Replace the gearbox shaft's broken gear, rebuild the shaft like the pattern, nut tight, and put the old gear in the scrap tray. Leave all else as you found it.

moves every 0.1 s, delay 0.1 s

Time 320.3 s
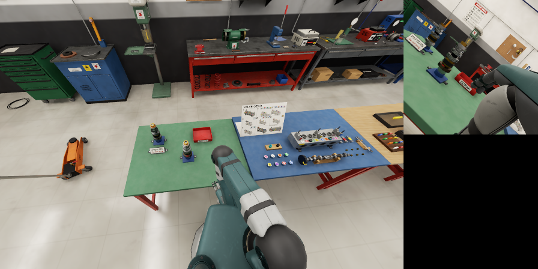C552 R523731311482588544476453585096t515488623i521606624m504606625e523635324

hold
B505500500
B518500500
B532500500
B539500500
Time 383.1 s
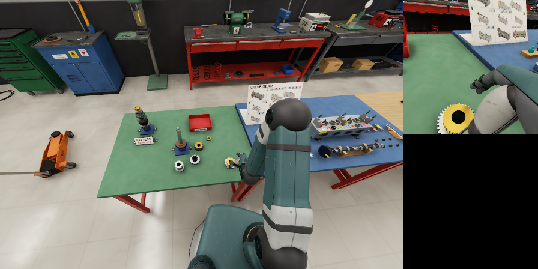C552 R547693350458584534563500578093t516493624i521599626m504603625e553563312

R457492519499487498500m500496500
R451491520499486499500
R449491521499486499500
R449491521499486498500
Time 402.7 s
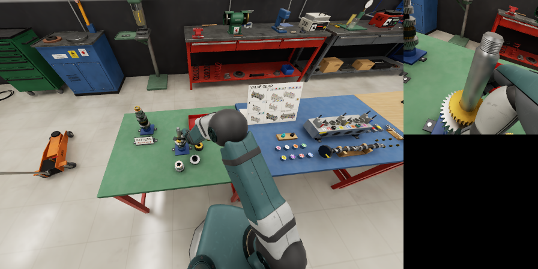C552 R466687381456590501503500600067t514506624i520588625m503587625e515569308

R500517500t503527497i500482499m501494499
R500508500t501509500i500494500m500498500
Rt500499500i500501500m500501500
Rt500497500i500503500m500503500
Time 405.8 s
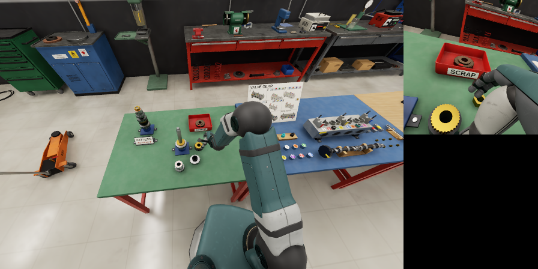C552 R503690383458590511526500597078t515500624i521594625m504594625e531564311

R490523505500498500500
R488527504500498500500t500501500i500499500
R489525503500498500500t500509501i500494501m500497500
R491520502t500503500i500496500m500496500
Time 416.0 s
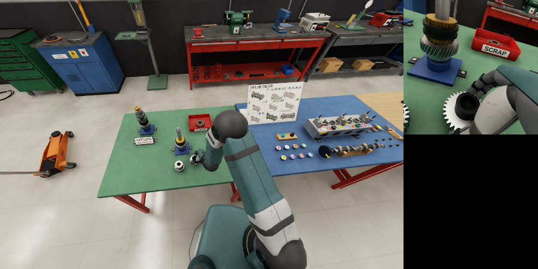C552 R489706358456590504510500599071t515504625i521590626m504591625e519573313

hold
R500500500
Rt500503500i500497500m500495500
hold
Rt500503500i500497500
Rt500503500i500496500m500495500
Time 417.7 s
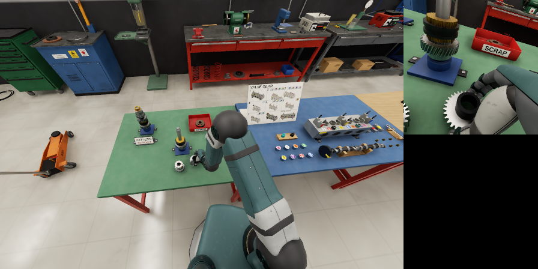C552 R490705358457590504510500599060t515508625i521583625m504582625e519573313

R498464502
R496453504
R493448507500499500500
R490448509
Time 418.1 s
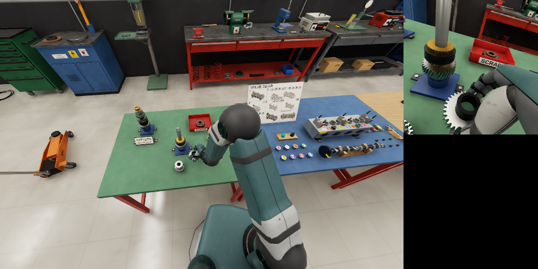C552 R488686360456590504510500600060t515508625i521583625m504582625e524557302

R488450510500498500500
R488450511
R488450512
R488450512500499500500
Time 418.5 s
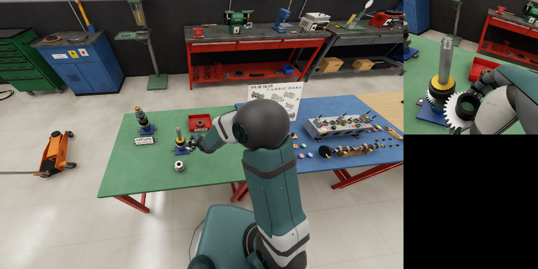C552 R484668364456590503508500600060t515508625i521583625m504582625e527548293

R488450511
R488451511501499500500
R485455514501498500500
R481463519500498500500
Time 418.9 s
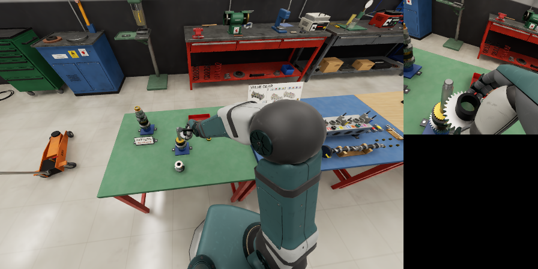C552 R477645370456590503506500600060t515508625i521583625m504582625e531541281

R476480523500498500500
R474496525
R479506520500499501500
R486509514
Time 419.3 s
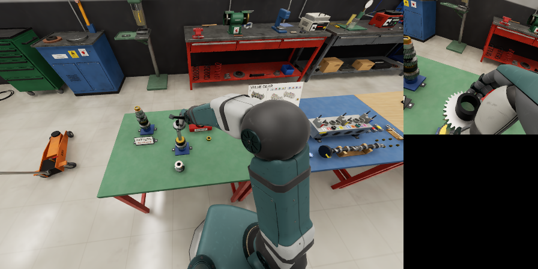C552 R468641379456590501504501600060t515508625i521583625m504582625e528543285

R494505506501499500500
hold
R500498499
hold
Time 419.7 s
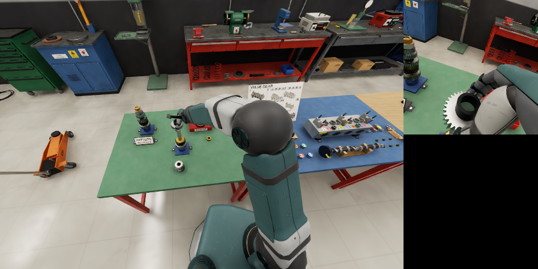C552 R466643382457590501502500600060t515508625i521582625m504582625e526546289

R500500500
R500507500
R500514500
R500518500
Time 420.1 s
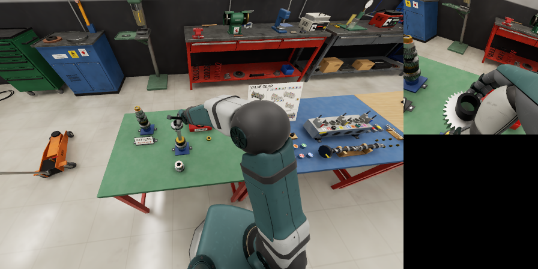C552 R465647382456590501502500600060t515508625i521582625m504582625e525548291

R500519500
R501520499
R501522499
R500530500
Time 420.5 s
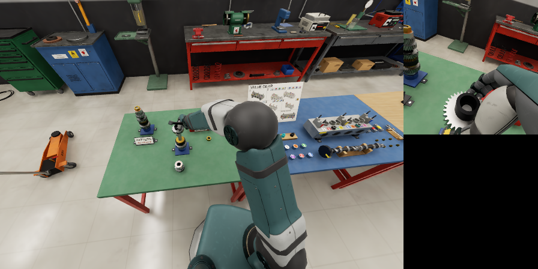C552 R465655382456590501502500600060t514507625i521582625m504581625e523551294

R500536500
R500535499
R500529499
R500521499
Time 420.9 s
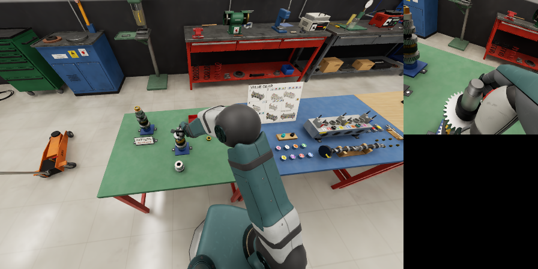C552 R465671382456590501502500600060t514507625i521582625m504582625e519559301

R500515500t503527496i499484498m501490498
R500508500t501509500i500495500m500497500
Rt500499500i500501500m500501500
Rt500497500i500503500m500503500
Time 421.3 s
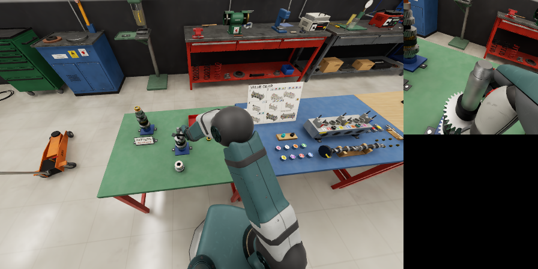C552 R465676382456590501502500600061t514506624i521583625m504582625e518562303

Rt500495500i500505500m500505500
Rt501495500i500508500m500509500
Rt501498500i500506500m500507500
Rt501500500i500503500m500504500
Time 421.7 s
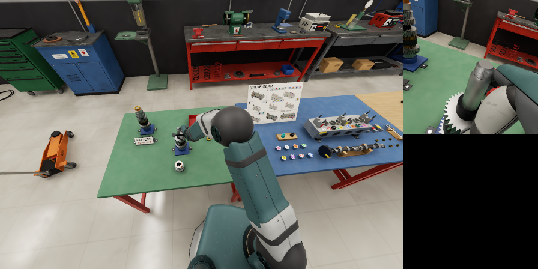C552 R465676382456590501502500600075t515501624i521591625m504591625e518562304

Rt501502500
hold
Rt500501500
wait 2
R505490500500501500500t500497500i500503500m500503500
R511479499500502500500t500501500i500499500m501500500
R519473495500502500500t500501500m500498500
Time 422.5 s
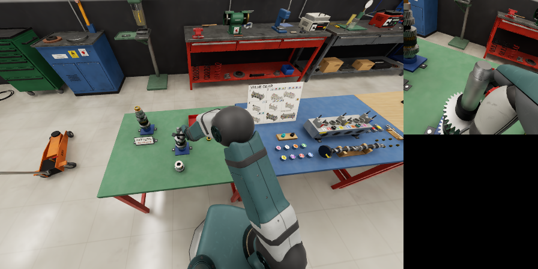C552 R467673382456590502503500600076t515501624i521593625m504593625e520559301

R525473491500503499500
R530486482499502498500
R530502472499500497500
R518516467500497497500
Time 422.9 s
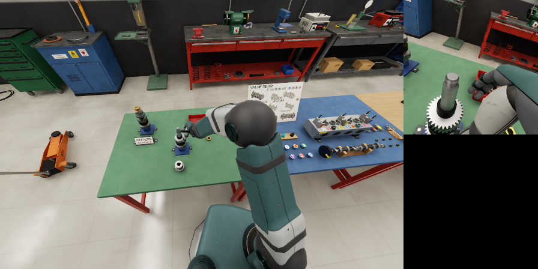C552 R478665376458591503506500600073t515503624i521591625m504590625e526550295

R502526464500494497500
R489531463500492497500
R483532464500490497500
R482531465500490497500
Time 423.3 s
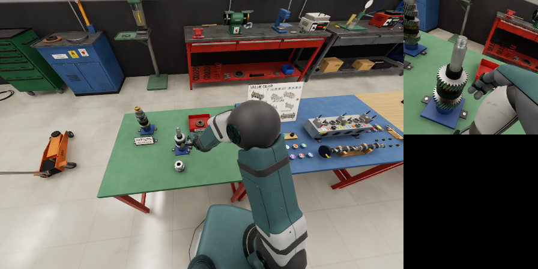C552 R479674362461592500499499600073t515503624i521591625m504590625e524551295

R482530466499490497500
R485523473500492498500
R490515481500495499500
R495507491
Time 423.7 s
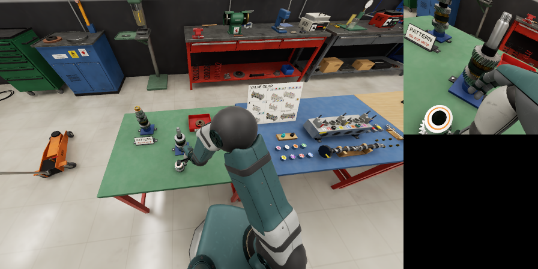C552 R472688348466594495484500599073t515503624i521591625m504590625e515557297

R498502497500499500500
R499500499
hold
R499501500
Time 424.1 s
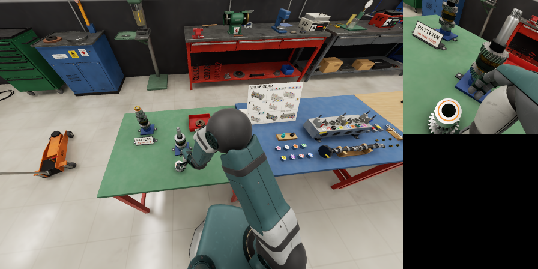C552 R471689346466594494482500598073t515503624i521591625m504590625e514558297

R497508501
R494516500500499500500
R491524499500498500500
R490529499500498500500t500504500i500496500m500497500
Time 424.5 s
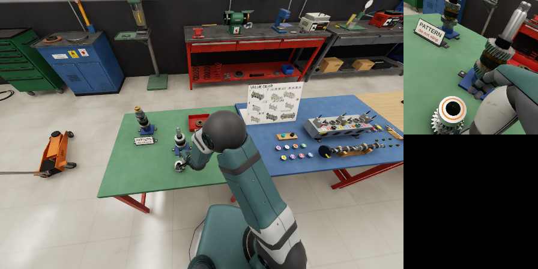C552 R468695346466594494481500598073t515503624i521591625m504590625e510563300

R491526499500498500500t500508500i500495500
R493520498t500503500i500497500
R495515498500499500500t500510500i500493500m500496499
R496511499500499500500t500499500i500501500m500499500
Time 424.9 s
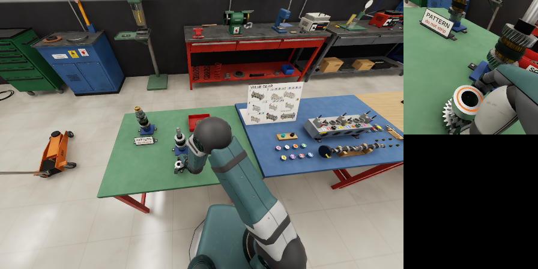C552 R465704346466594493479500598064t515508624i521586625m504587625e507570303

R498506500t500498500i500501500
hold
Rt499498500i500501500m500503501
Rt500499500
Rt500504500i500495500m500496501
hold
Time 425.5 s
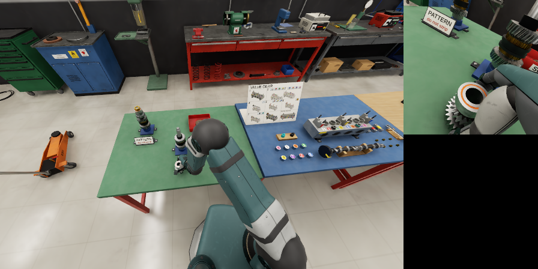C552 R465706346467594493478500598064t515506625i521586625m504584625e505573305

Ri500495500m500495500
Rt500499500i500495500m500495500
Ri500495500
Ri500495500m500495500
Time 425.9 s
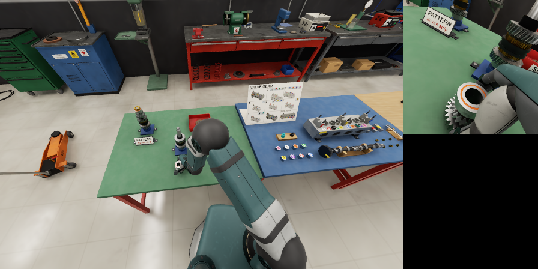C552 R465706346466594493478499598059t515506624i521578625m504582625e505573304

Ri500495500m500495500
Ri500500499
R500502497i500501500m500498500
Rt500513500i500492499m500497500
Rt501525497i499483497m500492498
Rt502534494i499477495m500488497
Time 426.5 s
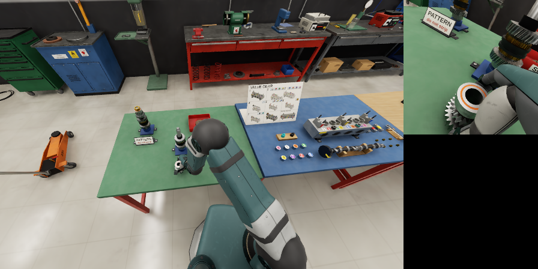C552 R465706346466594493478499598056t515508625i521577625m505581625e505573304

R500500498
R500491499t502534493i499474494m500490498
R500480500
R499465502
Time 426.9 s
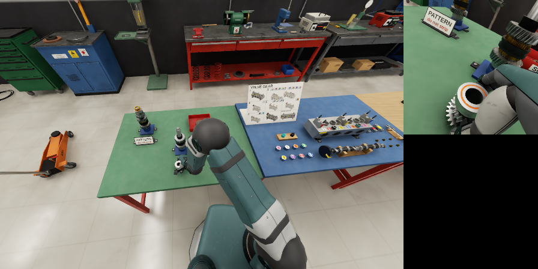C552 R465703345467594492478500598052t514510625i521576626m504577625e507569302

R500453504t504534493
R501448508500501500500
R501449510500502500500
R500450512
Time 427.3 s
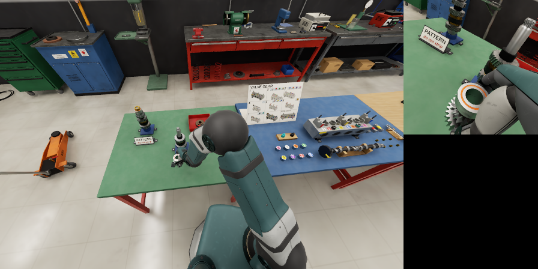C552 R465682349467594493480500598052t514510625i521576626m504577625e514555294

R500450512500501500500
R500450512500502500500
R500450513
R500451517500502500500
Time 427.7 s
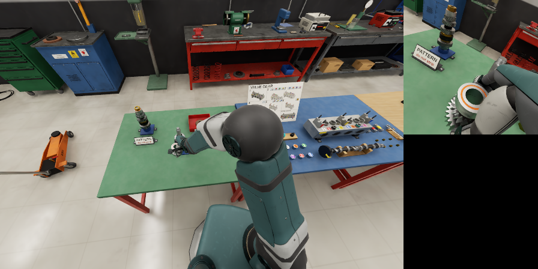C552 R465664353466594494482500598052t514510625i521576626m504577625e521547286

R501454521500503500500
R501461529500503500500
R501470537500504500500
R501482543500505500500
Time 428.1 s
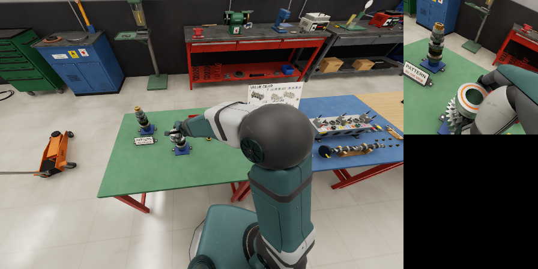C552 R465645367466594495487500599052t514510625i521576626m504577625e527542282

R501493542500504500500t505534493m500491498
R502499534501503500500
R502501523501502501500
R502500511
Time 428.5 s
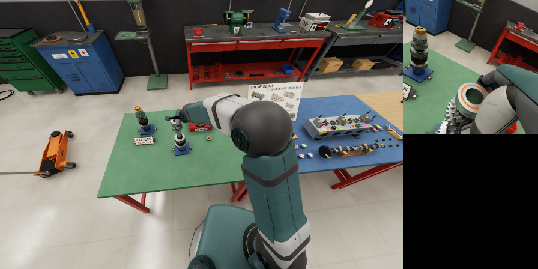C552 R465644380466594497491500600052t515510625i521576626m504577625e525546288

hold
R501498500500500500500
R501498499
hold
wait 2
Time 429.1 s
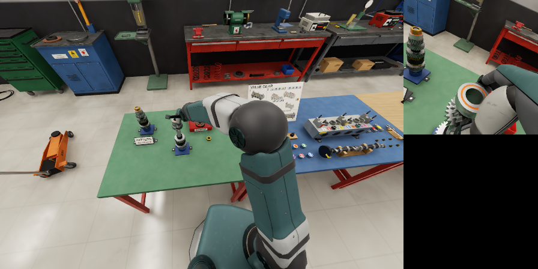C552 R466644382466594497492500600052t515510625i521576626m504577625e525548290

hold
R501497499
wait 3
R500506500
R501514499
